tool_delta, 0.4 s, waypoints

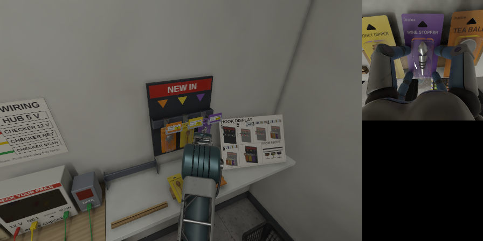R 91 689 554, 0 100 0, 91 0 -42, 82, tips 0 -51 157, 50 0 157, 0 50 157, -51 0 157. Base. Camera 728, 0 50 87, 100 0 0

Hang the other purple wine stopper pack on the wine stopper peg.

R500500502500500500477t500513498i483500497m500484497r517500497 B500500500
